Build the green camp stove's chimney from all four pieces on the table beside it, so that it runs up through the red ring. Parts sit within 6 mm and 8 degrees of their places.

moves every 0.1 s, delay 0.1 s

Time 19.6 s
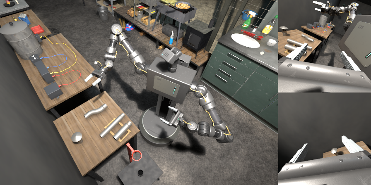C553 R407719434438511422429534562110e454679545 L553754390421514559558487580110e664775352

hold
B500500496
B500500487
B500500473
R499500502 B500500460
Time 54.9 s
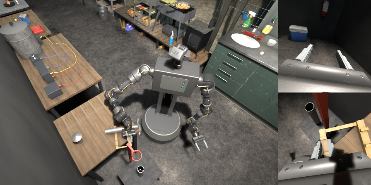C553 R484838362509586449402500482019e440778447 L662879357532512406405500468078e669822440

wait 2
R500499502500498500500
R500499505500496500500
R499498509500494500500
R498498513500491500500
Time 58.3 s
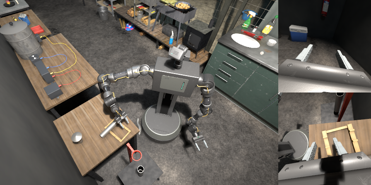C553 R473819394537586465432500426055e424756474 L662879357532512406405500468078e669822440

R503480515500519500500
R504487515500520500503
R504492511500515499500
R502495507500510499500
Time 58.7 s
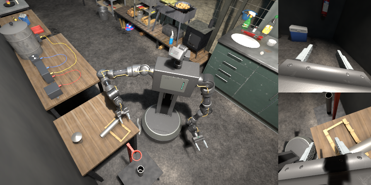C553 R474811401527586457415499447066e422749481 L662879358532512406405500468078e669822439

R501498503500505500500
R500500501500502500500
hold
R500500500
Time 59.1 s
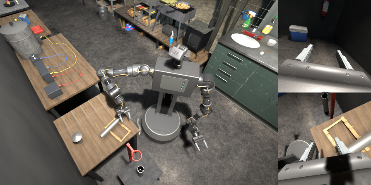C553 R474810402524586455412500453066e422747483 L662879358532512406405500468078e669822439

L499500499
L496500496503501499500
L490498492506503498500e510496497
L480495485511507496500e518493496
L469493479515510495500e522491493
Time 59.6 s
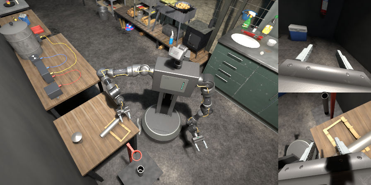C553 R474810402524586455412500453066e422747483 L660878356531516406405502469078e671821439

L458486474519513496500
L450480474522516496500
L447475478521519498500e527478463
L447472484519520500500
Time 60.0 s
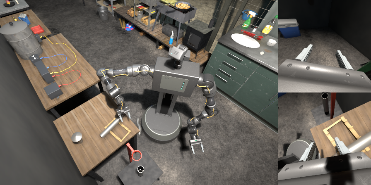C553 R474810402524586455412500453066e422747483 L644873346516539409402514489078e681816432

L451468489516520502500
L454466495513520504500
L459465499509520506500
L461464501507520507500e521476482
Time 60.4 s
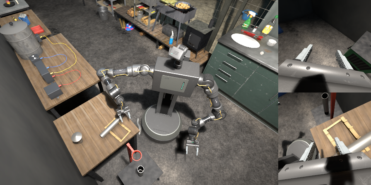C553 R474810402524586455412500453066e422747483 L623860341491559420403512520078e690807419

L463462504505520508500
L463458507504521510500
L461453510502523511500
L461449513501525511500
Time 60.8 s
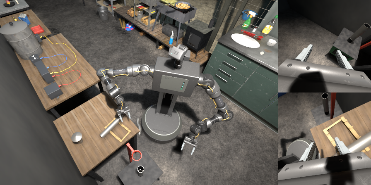C553 R474810402524586455412500453066e422747483 L607844342462561431412500547078e698797411

L461445515499526512500
L463443517497527512500
L465443519495527512500
L467442519493527512500
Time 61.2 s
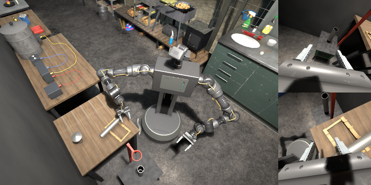C553 R474810402524586455412500453066e422747483 L591821348431551449436490576078e702786401

L469441520492526511500
L471442520490526511500
L472442521489526510500
L474443522488526510500
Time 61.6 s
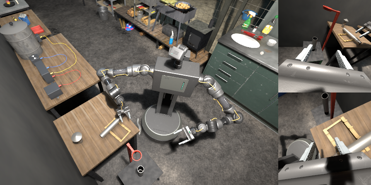C553 R474810402524586455412500453066e422747483 L578797356410534474470493595078e701779393

L475445522487525509500
L476448522487525508500
L478453520487523506500e477480471
L481461517489519505500
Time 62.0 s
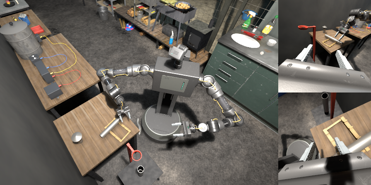C553 R474810402524586455412500453066e422747483 L567774365402521503506511599078e694773383

L486474512492513504500
L491484508495509503500
L495493504
hold
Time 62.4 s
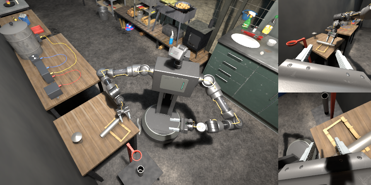C553 R474810402524586455412500453066e422747483 L561762371404517522526524593078e685767374

L500500500
hold
hold
B493500496
B481500491
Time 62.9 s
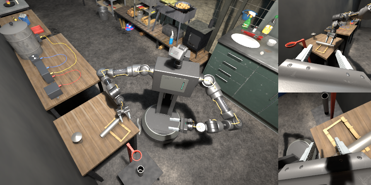C553 R474810402524586455412500453066e422747483 L561762371404516523526524593078e685767374

B468500484
B457501478
B447501472
R500499502 B441502470
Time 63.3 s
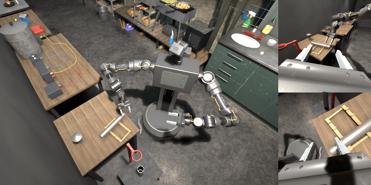C553 R474810427521586453409500458066e427747511 L558762390406516529532524592078e683767385

L500500501 B437502469
B437502469
B440502472
B445501474
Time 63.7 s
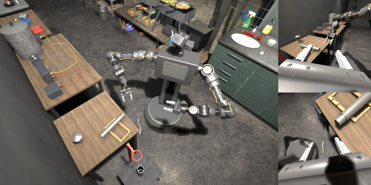C553 R477810463517586451406500467066e438747551 L557762420409516537541524588078e681767402

B455501478
B465501482
R500501497 L500501497 B477500488
B489500496
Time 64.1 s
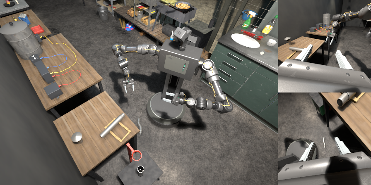C553 R480810484514586450404500472066e445747572 L558762436411516542545524586078e680767411

hold
hold
hold
L500499501
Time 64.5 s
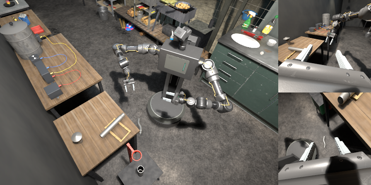C553 R480810484514586451404500473066e447747575 L558762436411516542545524586078e681767413

hold
hold
hold
hold
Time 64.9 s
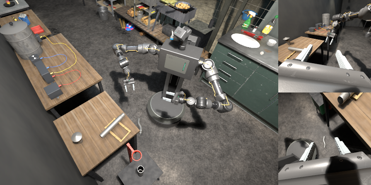C553 R480810485514586451404500473066e447747575 L558762436411516543545524586078e681767413

hold
hold
hold
R500502500 L500502500
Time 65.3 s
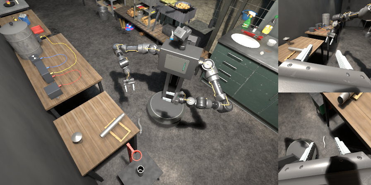C553 R480810485514586451404500473066e447747575 L558762437411516543545524586078e681767413

R500505500e500505500 L500505500e500505500
R500509500e500509500 L500509500e500509500
R500512500e500513500 L500512500e500513500
R500514500e500516500 L500515500e500515500
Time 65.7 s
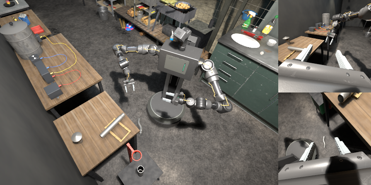C553 R480813485514586451404500473066e447749575 L558765437411516543545524586078e681769413

R500518500e500519500 L500518500e500518500
R501521500e500520500 L500521500e500520500
R500524500e500521500 L500524500e501523501
R500525500e500522500 L500525500e501524501
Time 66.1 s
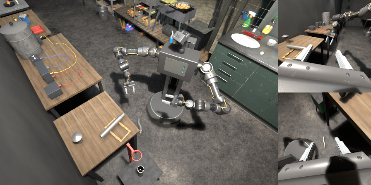C553 R480822485514586451404500473066e447759575 L558774437411516543545524586078e681779413

R500525500e500523500 L500524500e500523501
R500521500e500521500 L500521500e500521500
R500519500e500520500 L500520500e500520500
R500520500e500520500 L501520500e500520500
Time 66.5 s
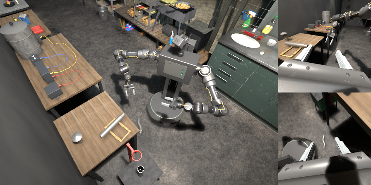C553 R480831485514586451404500473066e447766575 L558783437411516543545524586078e681786413

R500519500e500520500 L501519500e500520500
R500520500e500520500 L500520500e500520500
R500520500e500520500 L500520500e500520500
R500519500e500520500 L500519500e500520500
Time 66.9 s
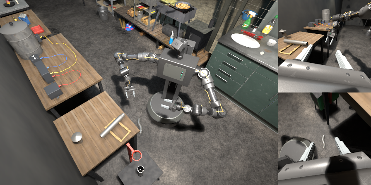C553 R480839485514586451404500473066e447775575 L558791437411516543545524586078e681795413

R500518500e500520500 L500519500e500519499
R500521501e500521500 L500521500e500521500
R500521500e500521500 L500521500e500521500
R500520500e500520500 L500520500e500521500
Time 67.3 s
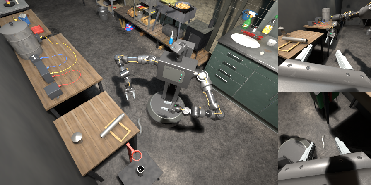C553 R480849485514586451404500473066e447785575 L558801436411516543545524586078e681805413

R500522500e500521500 L500522500e500522500
R500522500e500522500 L500521500e500522500
R500521500e500522500 L500521500e500521500
R500520500e500521500 L500520501e500520500
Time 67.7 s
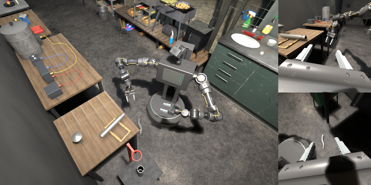C553 R480858485514586451404500473066e447794575 L558810436411516543545524586078e681814413

R500520500e500520500 L500520500e500520500
R500520500e500520500 L500520500e500521500
R500520500e500520500 L500520500e500521500
R501520500e500521500 L500520500e500520500
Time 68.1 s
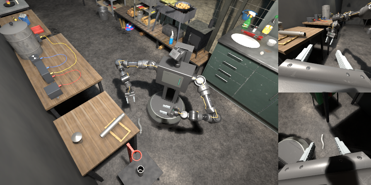C553 R480866485514586451404500473066e447803575 L558818437411516543545524586078e681823413

R501520500e500520500 L501520500e501520500
R500520500e500520500 L501520500e500520500
R499521500e500521500 L500521500e500521500
R500521500e500521500 L500521500e500521500
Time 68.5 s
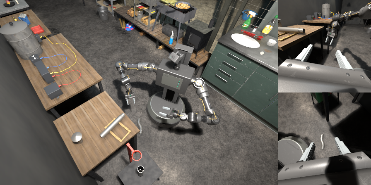C553 R480874485514586451404500473066e447809575 L558826436411516543545524586078e681829413

R500521500e500521500 L500521500e500521500
R500521500e500521500 L500522500e500521500
R500520500e500521500 L500520500e500520500
R500520500e500520500 L500520500e500520500
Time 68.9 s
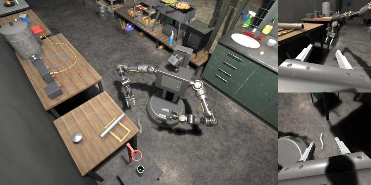C553 R480884485514586451404500473066e447820575 L558836436411516543545524586078e681840413

R500520500e500520500 L500520501e500520500
R500519500e500520500 L500520501e500520500
R500519500e500520500 L500519500e500520500
R501519500e500519500 L500519500e500520500
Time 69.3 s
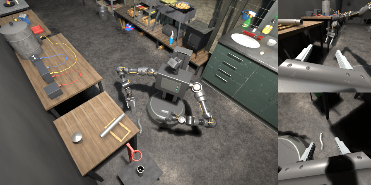C553 R480891485514586451404500473066e447827575 L558843437411516543545524586078e681847413

R500520500e500520500 L500519500e500520500
R500519500e500520500 L500519500e500519500
R500519501e500519500 L500519500e500519500
R500519500e500519500 L500519500e500519500
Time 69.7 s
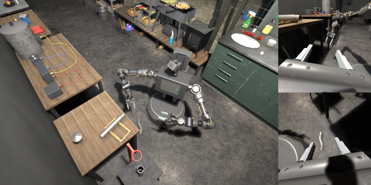C553 R480899485514586451404500473066e447835575 L558851437411516543545524586078e681855413

R500518500e500518500 L500518500e500518499
R500516500e500519500 L500516500e500518499
R500513500e499517500 L500513500e500516498
R501510500e500512499 L500509500e500512499
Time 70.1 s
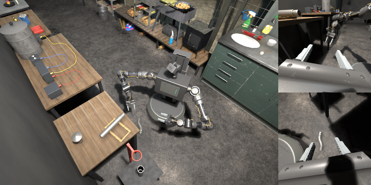C553 R480907485514586451404500473066e447845575 L558859437411516543545524586078e681864413

R500506500e500506500 L500506500e500507500
R500502500
hold
hold
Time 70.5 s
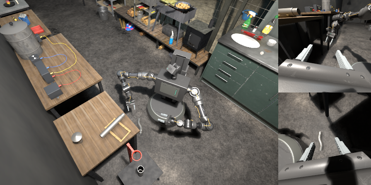C553 R480909485514586451404500473066e447846575 L558860437411516543545524586078e681866413

R504506498499499501500
R508514496497499501500
R514528493495498502500
R518539490494497504503
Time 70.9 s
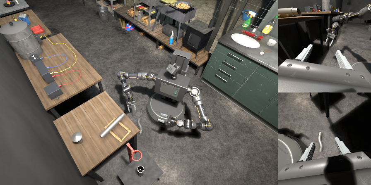C553 R484914483514584448404497471066e447850575 L558860437411516543545524586078e681866413

R522551489492496505500
R523558491492496504507
R521563497493496504500
R519565501493496504504
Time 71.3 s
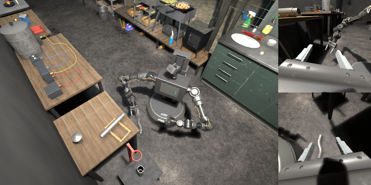C553 R492934479512580441406490467073e451862574 L558860437411516542545524586078e681866413

R516565505494496503500
R514566510496496502504
R511567514498496501500
R509567517500496500500
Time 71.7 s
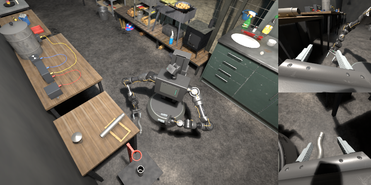C553 R498961482514576437409484462081e461880578 L558860437411517543545524586078e681866413

R508567520501497499500
R507565521502497498500
R506558519503497497500
R504550515504498497500
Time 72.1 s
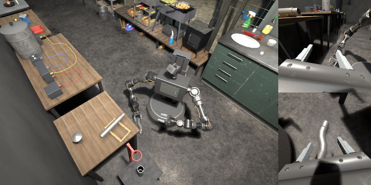C553 R501989490518577439411487457081e471893579 L558860437411517543545524586078e681866413

R503536509503499498500
R502522504502499499500
R501511502
R501504501501500500500
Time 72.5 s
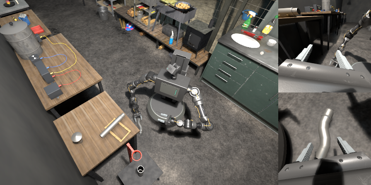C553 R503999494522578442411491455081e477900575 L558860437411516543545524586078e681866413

hold
hold
R501502496501500502500
R503506492502501503500
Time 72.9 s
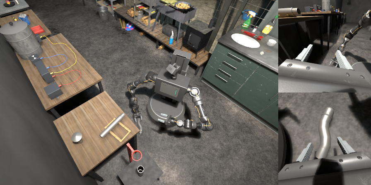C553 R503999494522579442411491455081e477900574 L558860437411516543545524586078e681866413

R506514487502501503500
R507521483502500504494
R507525480502500503500
R507526481502501502490
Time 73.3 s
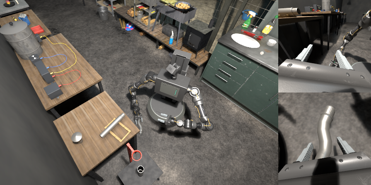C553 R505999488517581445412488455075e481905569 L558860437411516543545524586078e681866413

R505523484
R504519488
R502512491500500500500
R502507495e503503489
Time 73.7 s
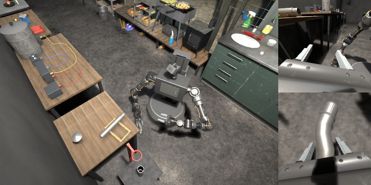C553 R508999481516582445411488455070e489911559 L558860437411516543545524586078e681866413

R500503498
hold
hold
R501500500500500500460
R500500500500500500460
